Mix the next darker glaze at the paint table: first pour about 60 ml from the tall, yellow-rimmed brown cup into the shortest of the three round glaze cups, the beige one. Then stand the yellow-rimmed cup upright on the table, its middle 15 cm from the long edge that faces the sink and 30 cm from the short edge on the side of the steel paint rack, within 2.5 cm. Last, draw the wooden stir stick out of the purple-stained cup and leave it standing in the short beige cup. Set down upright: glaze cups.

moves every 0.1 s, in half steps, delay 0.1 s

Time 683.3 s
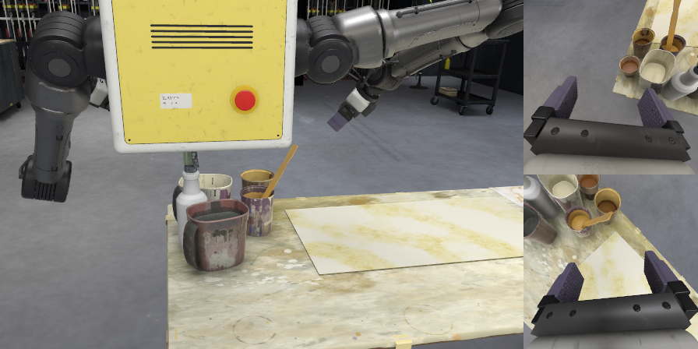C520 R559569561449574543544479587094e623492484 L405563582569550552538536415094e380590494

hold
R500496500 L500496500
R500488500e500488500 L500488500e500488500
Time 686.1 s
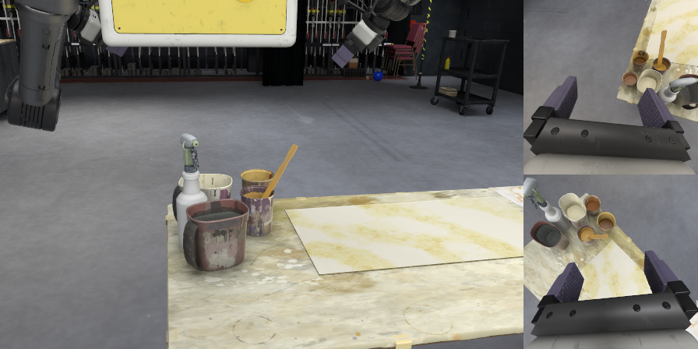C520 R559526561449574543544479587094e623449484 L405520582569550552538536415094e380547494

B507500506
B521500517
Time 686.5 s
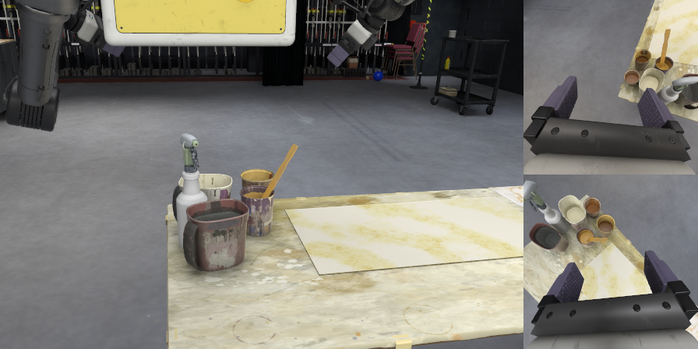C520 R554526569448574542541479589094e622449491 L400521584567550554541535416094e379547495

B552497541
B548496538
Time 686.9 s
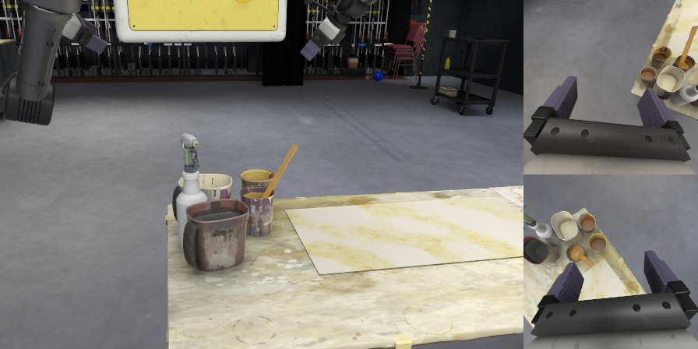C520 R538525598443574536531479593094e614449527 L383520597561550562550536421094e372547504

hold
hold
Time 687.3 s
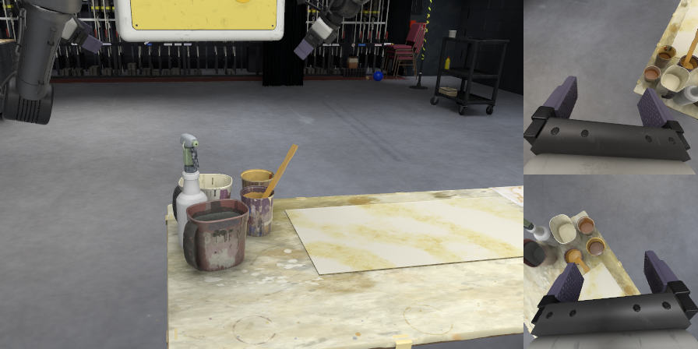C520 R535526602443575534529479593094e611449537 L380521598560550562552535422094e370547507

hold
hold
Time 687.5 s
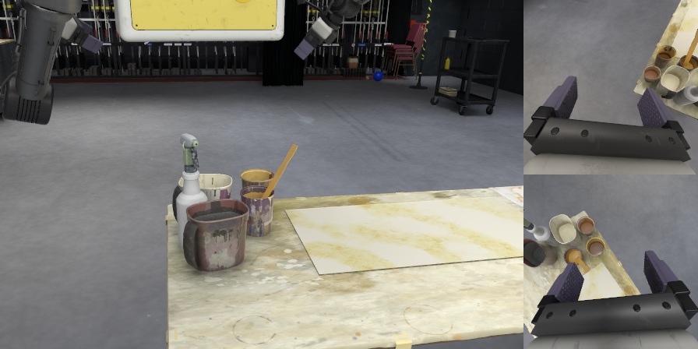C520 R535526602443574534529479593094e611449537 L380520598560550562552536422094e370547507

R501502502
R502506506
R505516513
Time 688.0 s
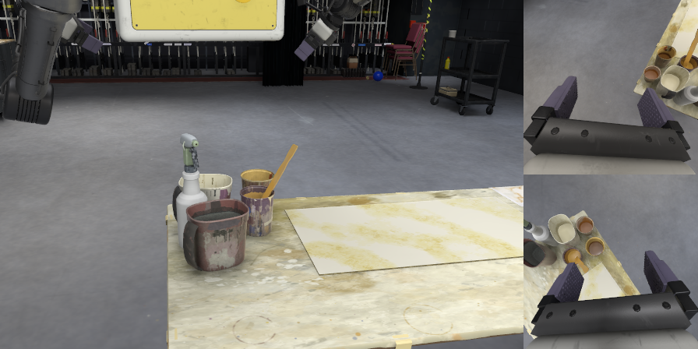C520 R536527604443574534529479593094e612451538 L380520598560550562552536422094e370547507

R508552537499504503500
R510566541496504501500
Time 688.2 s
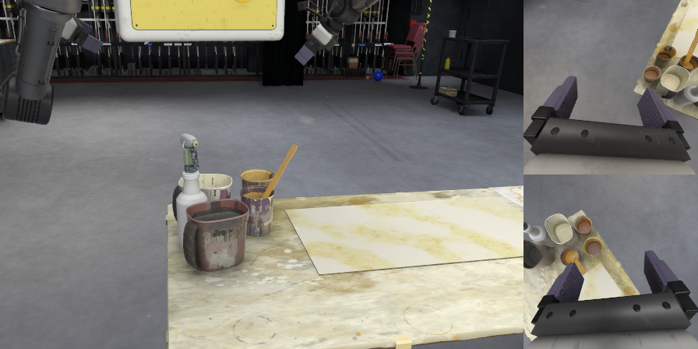C520 R537531607443574535531480593094e612455540 L380520598560550562552536422094e370547507

R507580544494504502500
R504592543494504500500
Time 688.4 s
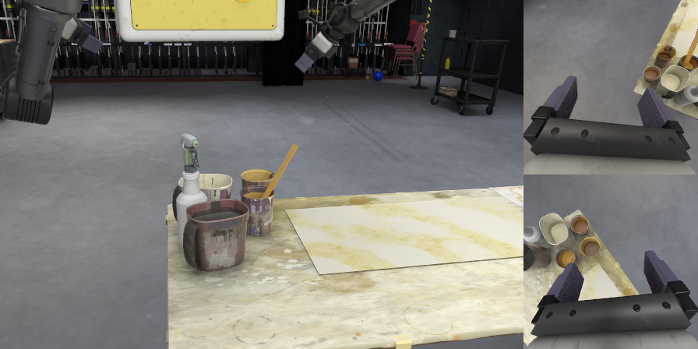C520 R538538611443574534532482593094e612463543 L380520598560550562552536422094e370547507

R499604540492502501500
R493614534490502501500e474604534
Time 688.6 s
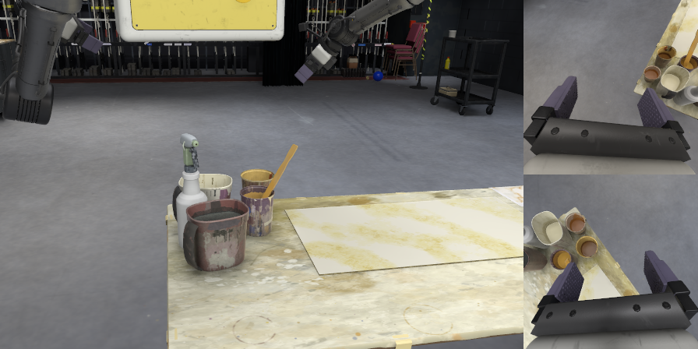C520 R538548616443575533533484593094e611473546 L380520598560550562552536422094e370547507

R484622527489500499500e465602535
R475626519489498498500
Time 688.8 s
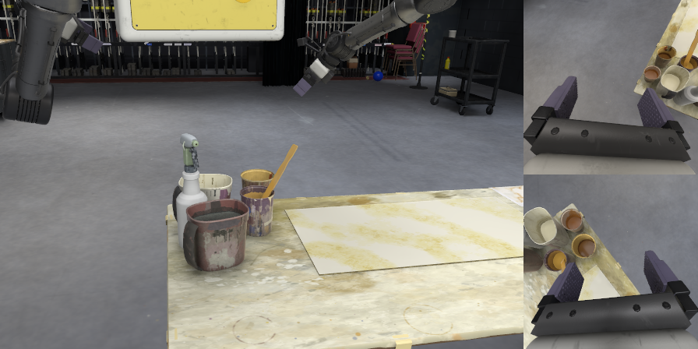C520 R537560620442576531534488593094e608485550 L380520598560550562552536422094e370547507

R467628509489498498500
R460626501487498498500
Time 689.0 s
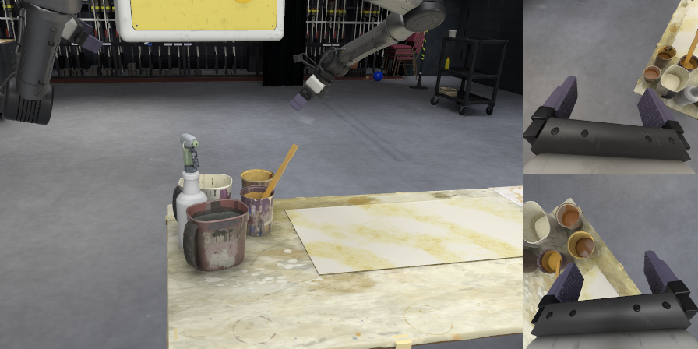C520 R535573622442577527533492594094e604496554 L380520598560550562552536422094e370547507

R456620494487496498500
R453610486489494498500
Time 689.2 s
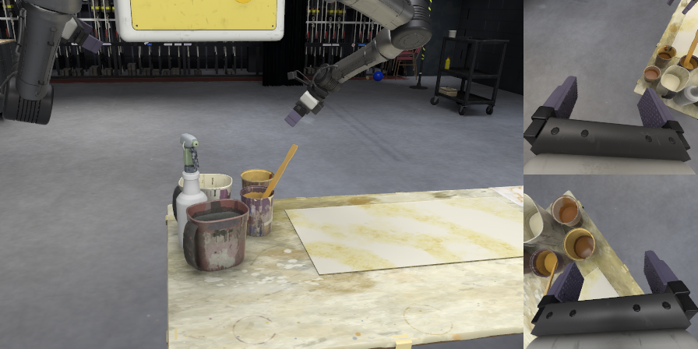C520 R530587622442578522532496595094e598507556 L380520598560550562552536422094e370547507

R453598480489494498500
R452586478489494498500
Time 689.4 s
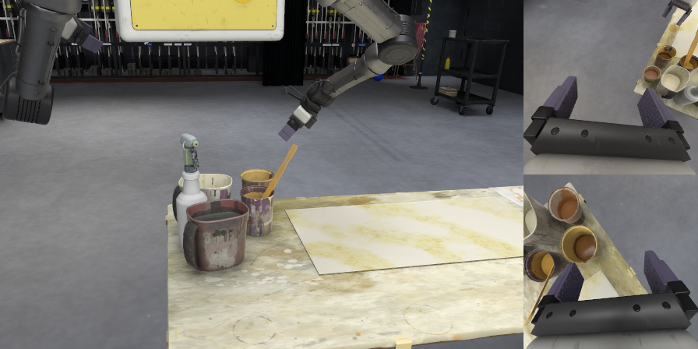C520 R525599621442580517530501596094e591516558 L380520598560550562552536422094e370547507

R457572479490494497500
R462558481493494498500
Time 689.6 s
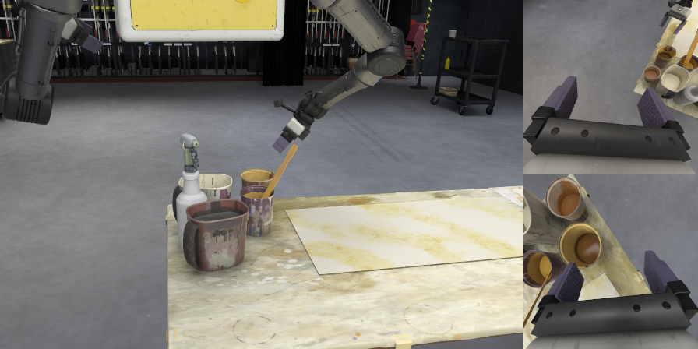C520 R520609619442581513527505596094e585523559 L380520598560550562552536422094e370547507

R471542484495496497500
R482528489496498499500
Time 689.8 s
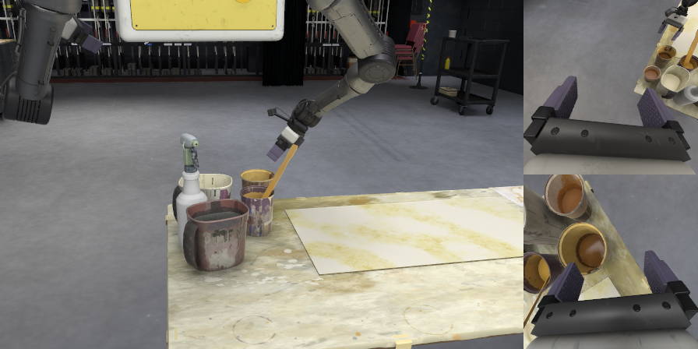C520 R516615617442581509525507597094e580528560 L380520598560550562552536422094e370547507

R492514494497498499500
hold
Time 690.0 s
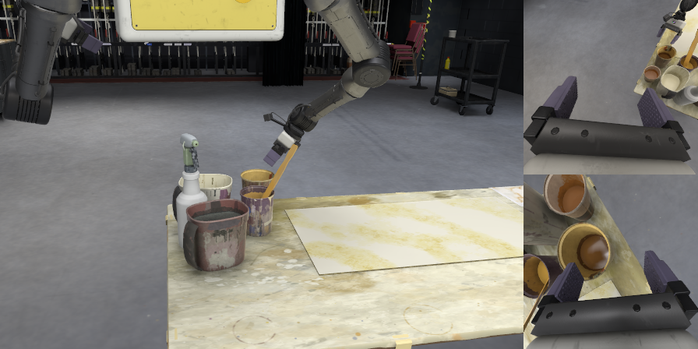C520 R514618615443582507524509597094e577530560 L380520598560550562552536422094e370547507

hold
R500500500
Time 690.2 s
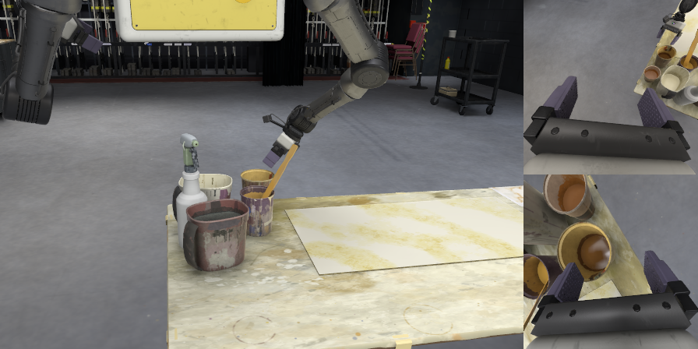C520 R513619615443582506524509597094e577530560 L380520598560550562552536422094e370547507

hold
R497504499500500500460
R489514499500500500460
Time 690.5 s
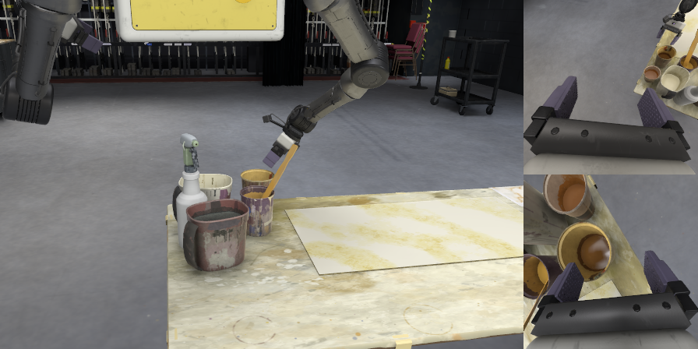C520 R513619615443582506524509597094e577530560 L380520598560550562552536422094e370547507

R480526498500500500460
R470538498
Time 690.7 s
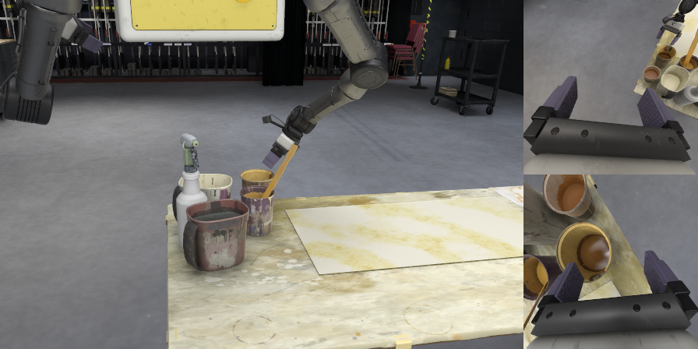C520 R513620615443582506524509597094e576531560 L380520598560550562552536422094e370547507

R468544500
R469544502502502499466
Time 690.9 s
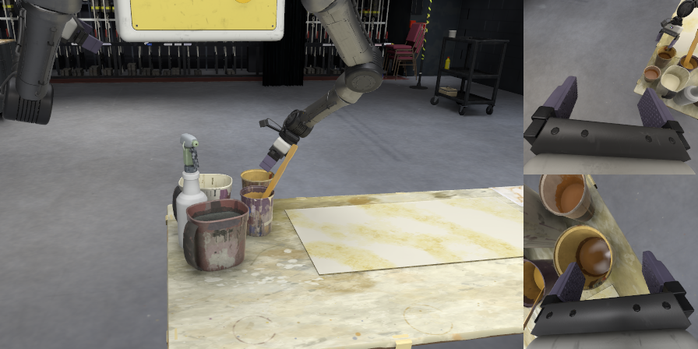C520 R509624615443582506524509597084e572534560 L380520598560550562552536422094e370547507

R475536502
R482530502500500500500
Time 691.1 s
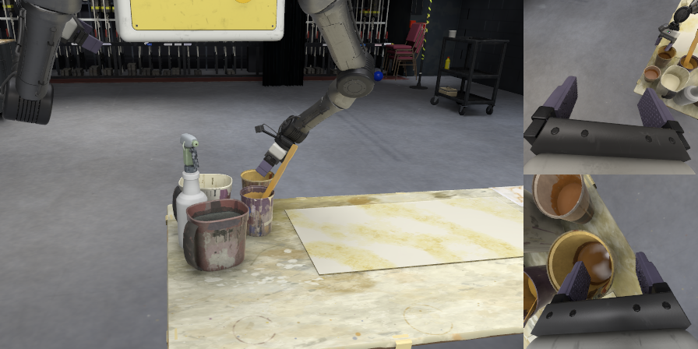C520 R506629615443582507524509597066e567538560 L380520598560550562552536422094e370547507

R484522503500500500460
R486516503500500500460
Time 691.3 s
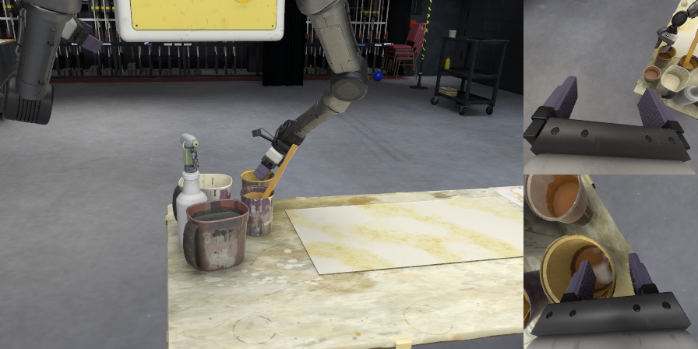C520 R504632615443582507524509597050e563540560 L380520598560550562552536422094e370547507

R492510501500500500460
hold
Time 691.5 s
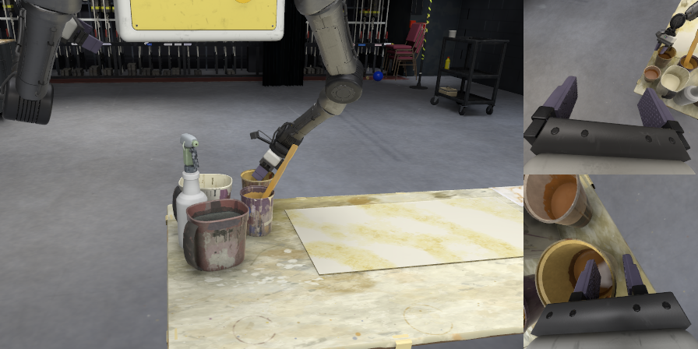C520 R502634615443582507524509597032e560541561 L380520598560550562552536422094e370547507

R500502500
hold
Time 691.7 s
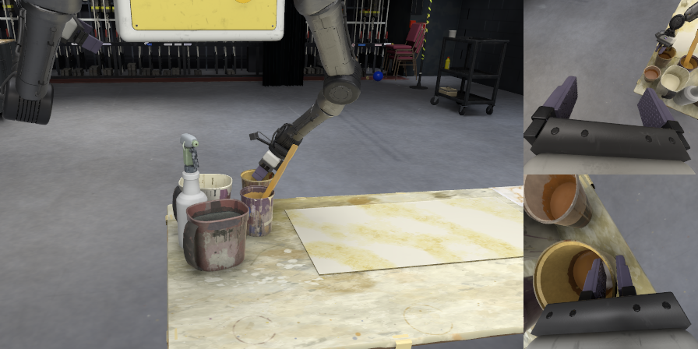C520 R502635615443582507524509597015e560542561 L380520598560550562552536422094e370547507

hold
R501490502
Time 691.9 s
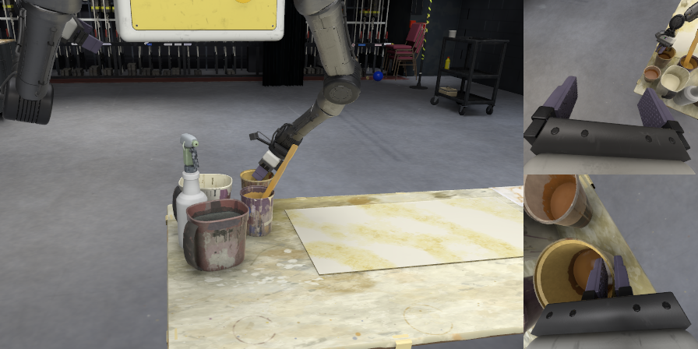C520 R502635615443582507524509597014e559542561 L380520598560550562552536422094e370547507

R503480501502498499500
R503466503
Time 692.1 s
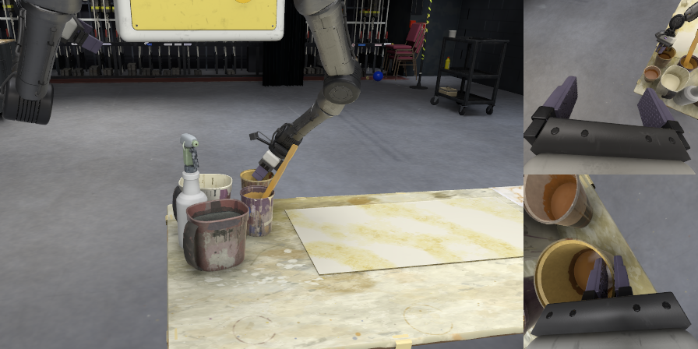C520 R502634615443582506524510597013e560541561 L380520598560550562552536422094e370547507

R501460502
R498462501
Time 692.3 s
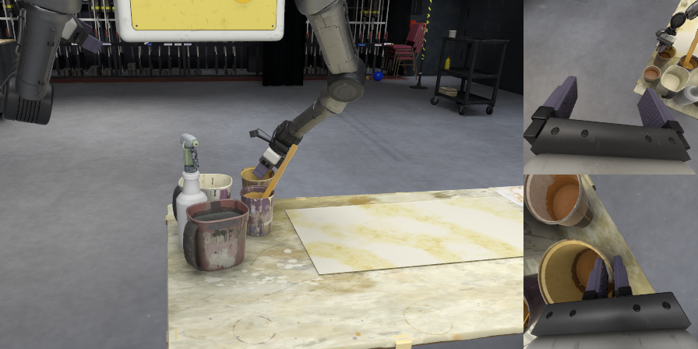C520 R502631615443582507524508597013e563539561 L380520598560550562552536422094e370547507

R500468500
R501480497e513484508
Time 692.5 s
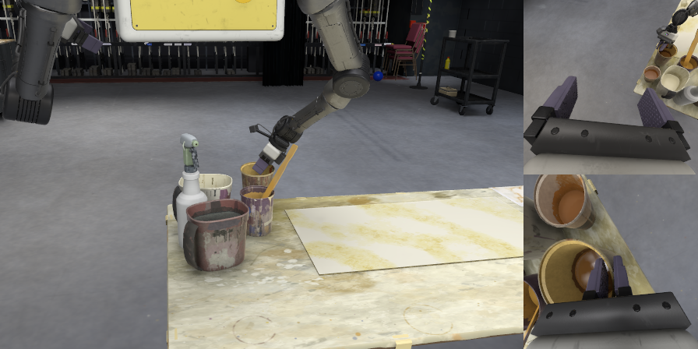C520 R502627616443582507524508597013e566537562 L380520598560550562552536422094e370547507

Re504492507
hold
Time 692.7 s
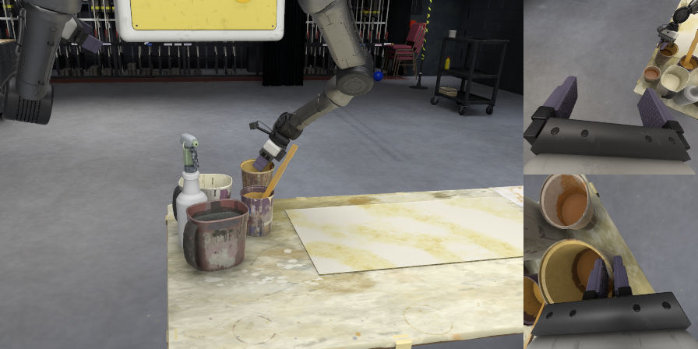C520 R502625615443582507524508597013e568535562 L380520598560550562552536422094e370547507

hold
R499494503496500499500
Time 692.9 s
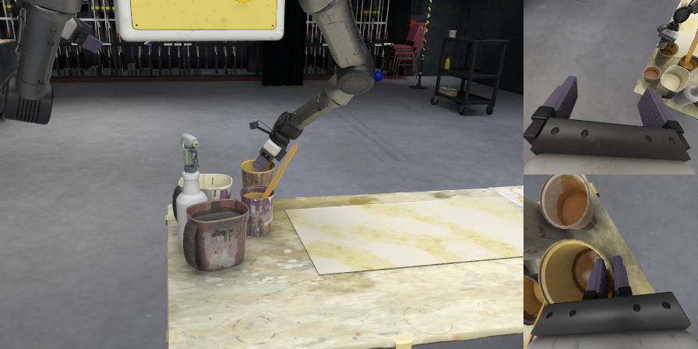C520 R502625615443582507524508597013e568535563 L380520598560550562552536422094e370547507

R497488503493498498500
R488482508494494489500
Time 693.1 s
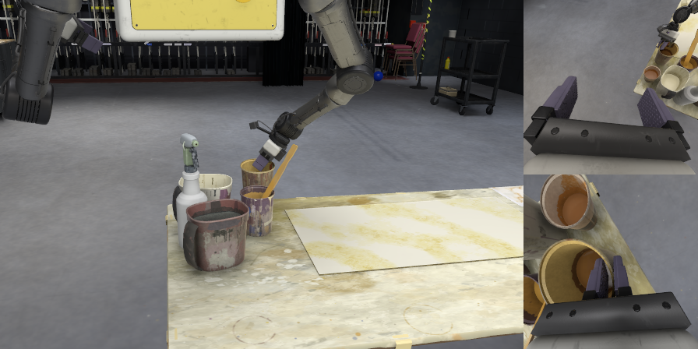C520 R502625615443582506524509597013e568535563 L380520598560550562552536422094e370547507

R483480512495488479500
R477478520501484472500
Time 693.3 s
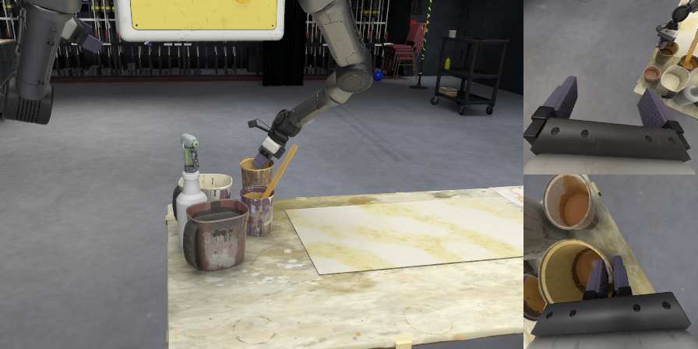C520 R501623616446584503522510597013e567533565 L380520598560550562552536422094e370547507

R475482521507484472500
R473486520507484472500
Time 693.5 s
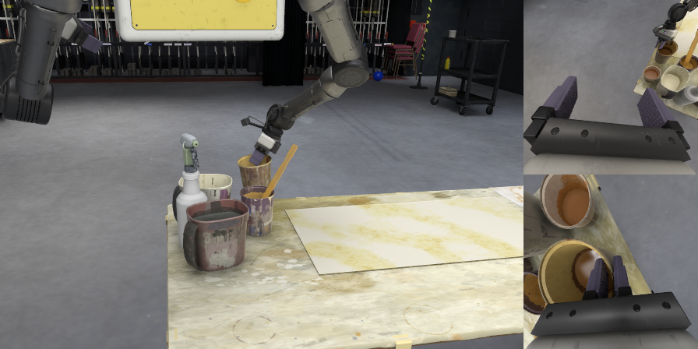C520 R499621618455589500517508598013e564531570 L380520598560550562552536422094e370547507

R470490519507482472500
R467490520507482470500
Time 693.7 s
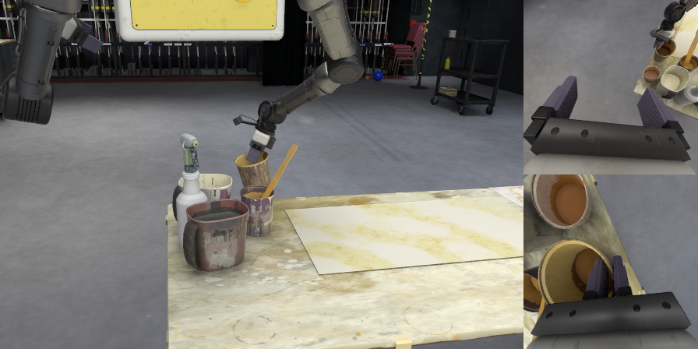C520 R496620620465594501512503599013e561529574 L380520598560550562552536422094e370547507

R468492517507484470500
R467492513506486468500
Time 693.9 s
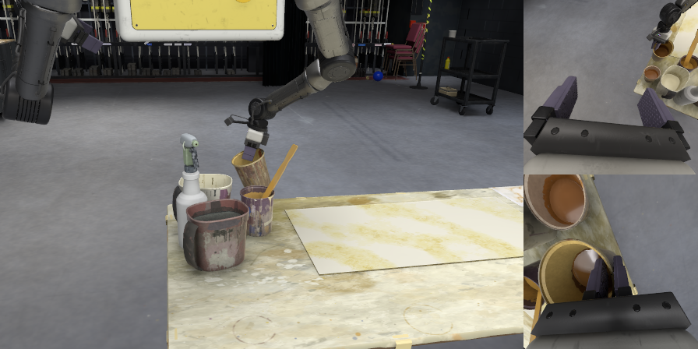C520 R493619622475597502505499600013e556529577 L380520598560550562552536422094e370547507

R466492512506488468500
R465494508506490468500
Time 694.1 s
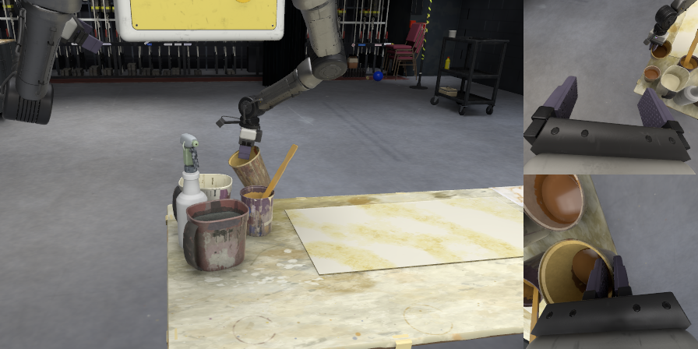C520 R489619623487599504499496600013e550528580 L380520598560550562552536422094e370547507

R466496505507492470500
R468498500507494472500
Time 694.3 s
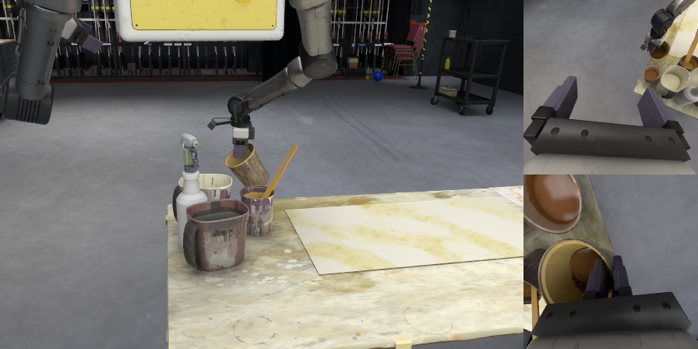C520 R485618624498600506494494600013e543528582 L380520598560550562552536422094e370547507

R472498497506496475500
R473498494507498477500
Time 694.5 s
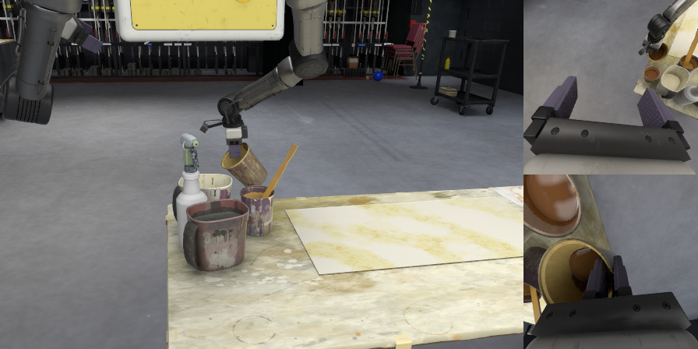C520 R482618625508599509491492599013e536528584 L380520598560550562552536422094e370547507

R477500493506498481500
R481500494506498485500
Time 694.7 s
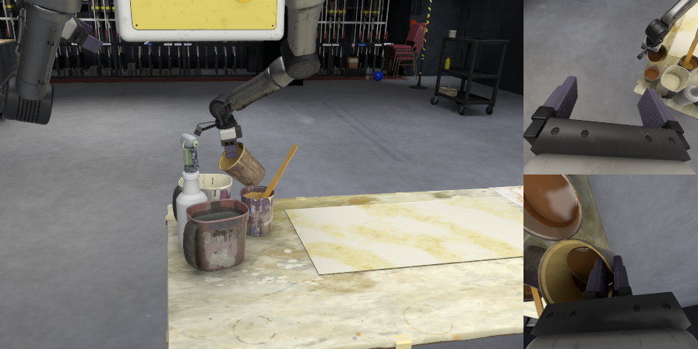C520 R479618624517598512489490599012e531528584 L380520598560550562552536422094e370547507

R488498496504500488500
R492498496
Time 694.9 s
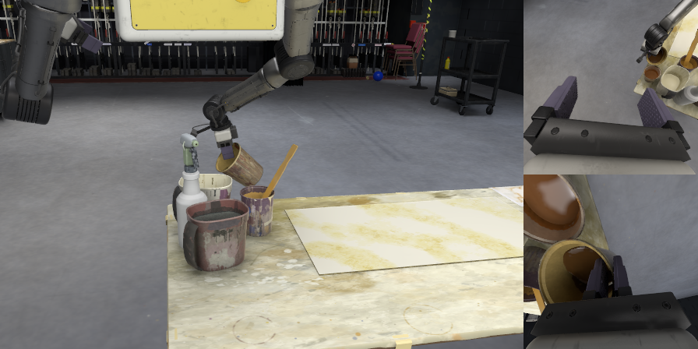C520 R477619623522597514488488599012e527529584 L380520598560550562552536422094e370547507

hold
hold
